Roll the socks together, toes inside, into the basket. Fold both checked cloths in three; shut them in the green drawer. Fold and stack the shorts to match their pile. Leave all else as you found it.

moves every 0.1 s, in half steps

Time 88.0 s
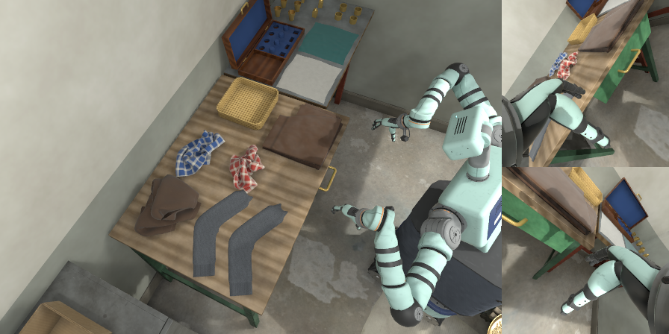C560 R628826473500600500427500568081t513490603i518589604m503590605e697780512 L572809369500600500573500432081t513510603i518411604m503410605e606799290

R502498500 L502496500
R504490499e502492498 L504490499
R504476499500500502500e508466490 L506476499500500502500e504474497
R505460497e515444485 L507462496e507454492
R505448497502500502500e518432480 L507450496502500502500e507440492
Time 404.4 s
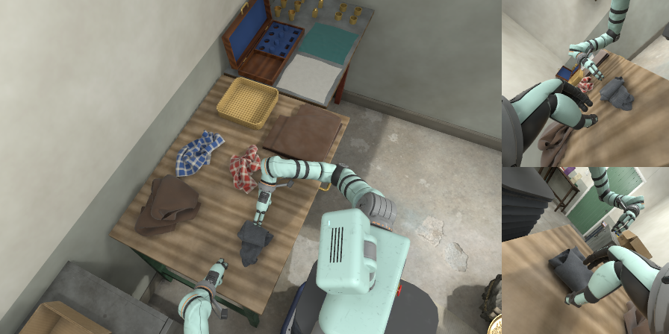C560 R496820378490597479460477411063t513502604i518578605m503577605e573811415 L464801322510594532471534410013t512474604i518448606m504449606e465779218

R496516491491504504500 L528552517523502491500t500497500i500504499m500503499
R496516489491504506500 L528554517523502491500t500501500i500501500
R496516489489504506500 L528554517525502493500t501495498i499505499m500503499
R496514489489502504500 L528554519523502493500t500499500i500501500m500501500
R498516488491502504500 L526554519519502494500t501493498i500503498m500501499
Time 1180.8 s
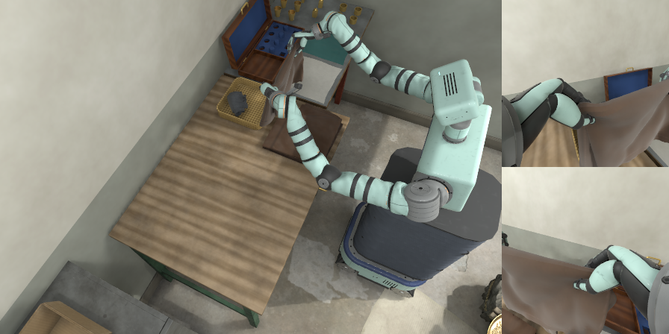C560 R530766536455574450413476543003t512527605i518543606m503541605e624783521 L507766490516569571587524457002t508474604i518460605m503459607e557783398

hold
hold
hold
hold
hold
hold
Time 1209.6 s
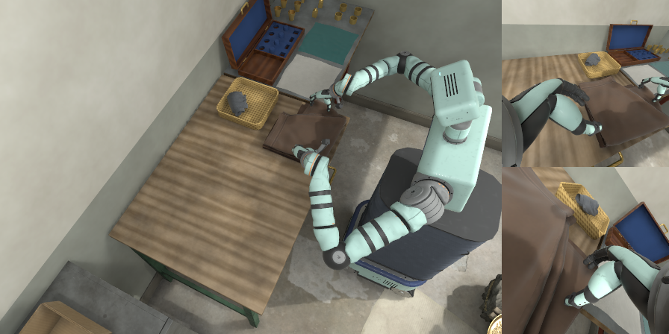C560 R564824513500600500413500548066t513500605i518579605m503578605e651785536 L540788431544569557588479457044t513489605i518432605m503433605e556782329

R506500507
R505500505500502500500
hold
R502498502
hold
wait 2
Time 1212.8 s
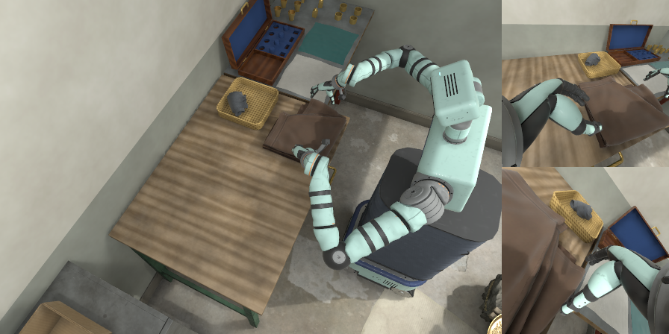C560 R565813514500600499412501548081t513489603i518589604m503590605e651778539 L541788431544569557588479457044t513489605i518432605m503433605e556782329

R505472497
R505474497
R504478499
R504484499
R504490499
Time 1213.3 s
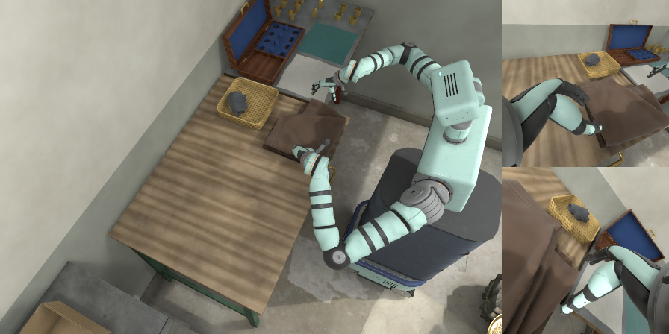C560 R566807513500600499412501548081t513489603i518589604m503590605e651775539 L541788431544569557588479457044t513489605i518432605m503433605e556782329

hold
hold
hold
R504490497 L503494493t500505500i500495500m500494500
R507482496 L505492487t500511500i500489500m500489500
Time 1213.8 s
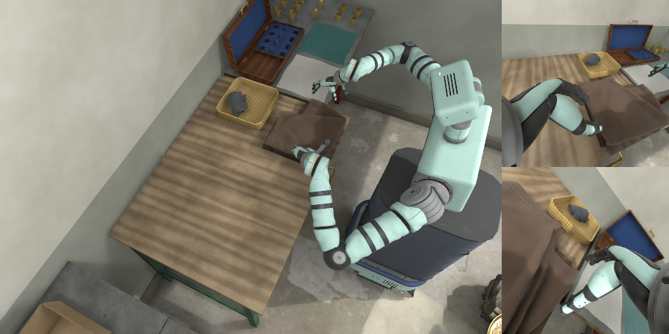C560 R566806513500600499412501548081t513489603i518589604m503590605e651774539 L541787431544569557588479457050t512492605i518430605m503430605e556782328

R512474498 L506488478t500516500i500484500m500484500
R514468499 L506486472t500517499i500487500m500483500
R516466499 L508486470i500492499
R518464496502502500500 L508486470i500495499
R520464498 L508484468i500497499
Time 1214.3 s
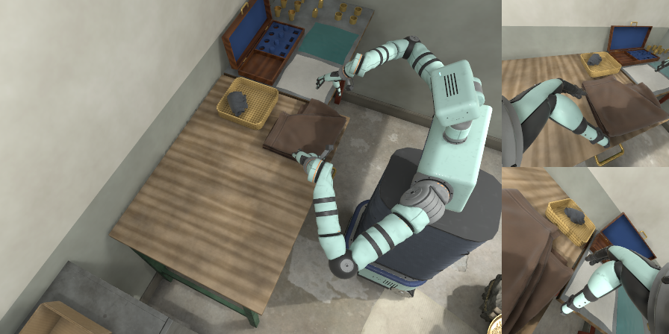C560 R570797513500600500413500549081t513489603i518589604m503590605e653769541 L542784423544569557588479457081t512510603i518414605m503411605e559779321

R520464498 L509484467
R522464499 L512484469
R522464499 L512484469
R522466499 L511484467
R524468499500500500500 L511484467
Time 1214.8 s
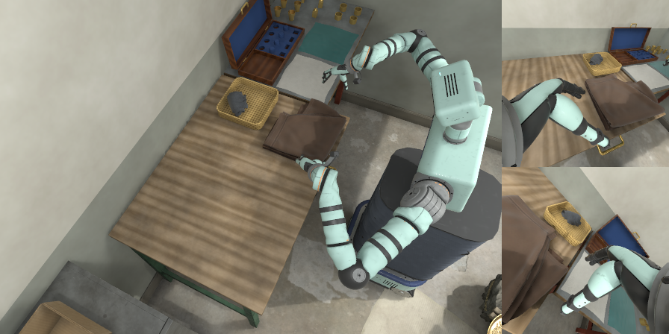C560 R576789513500600500413500549081t513489603i518589604m503590605e657762542 L545781414544569557588479457081t512510603i518411604m503410605e565774313

R524468499 L512484469
R522472499 L513486473e517496482
R518478500 L510488479
R515482501 L507490484
R508490500
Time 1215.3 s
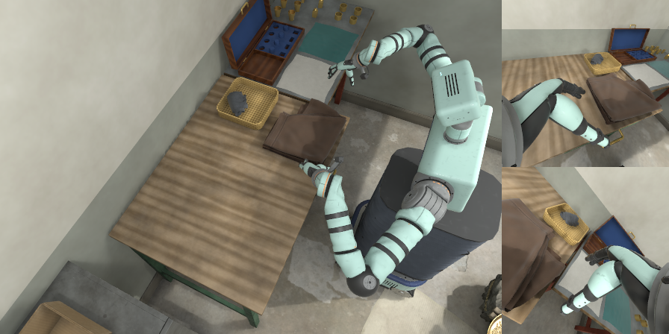C560 R581783513500600500413500549081t513489603i518589604m503590605e661757543 L547778408544569557588479457081t512510603i518411604m503410605e569771307

hold
L502498500
hold
hold
hold
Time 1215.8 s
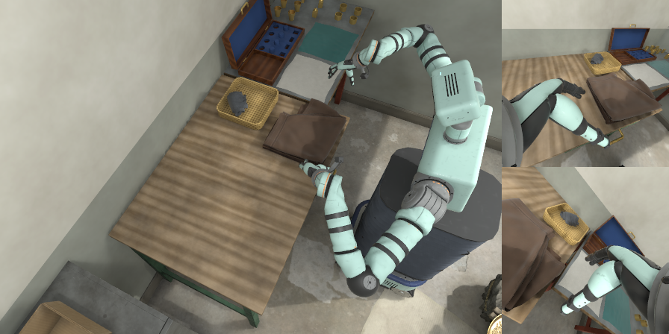C560 R581783513500600500413500549081t513489603i518589604m503590605e661757543 L547778408544569557588479457081t512510603i518411604m503410605e570771307

hold
hold
hold
hold
hold
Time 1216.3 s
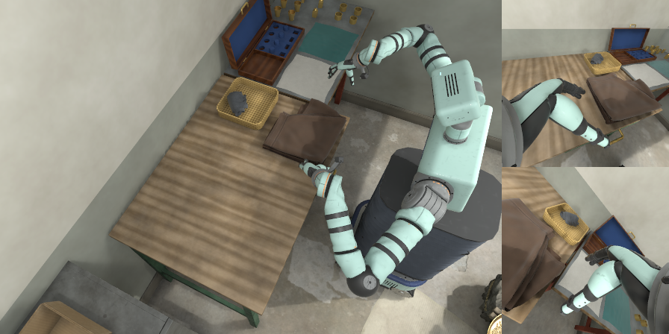C560 R581783513500600500413500549081t513489603i518589604m503590605e661757543 L547778408544569557588479457081t512510603i518411604m503410605e570771307

done
